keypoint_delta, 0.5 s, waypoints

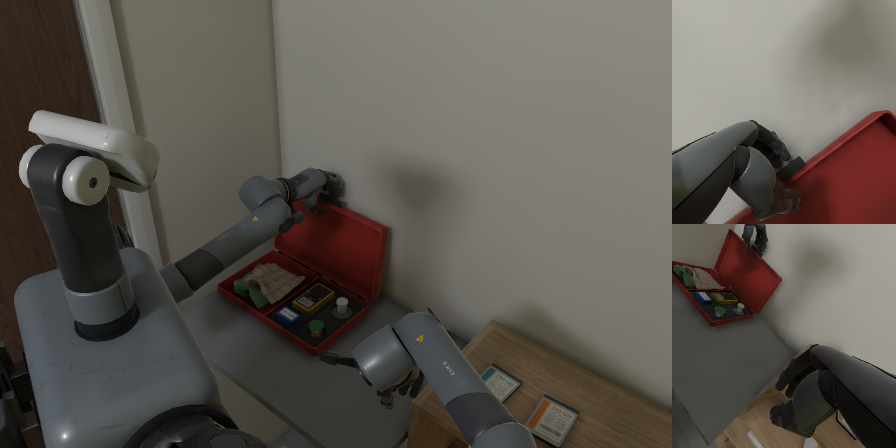R 97 861 730, 0 100 0, 45 0 89, 20, tips 17 28 123, 25 65 124, 6 65 124, -14 65 121. L -23 814 1274, 38 82 42, -55 57 -62, 40, tips 17 -19 123, 26 -75 125, 6 -75 124, -15 -75 121. Base. Camera 1855, 0 57 82, 100 0 0

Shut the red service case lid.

R500500500498500496502500504t500500500i500500500m500501500r500499500 L478494474478508475479528476t500500500i500501500m500501500r500500500 B500500500
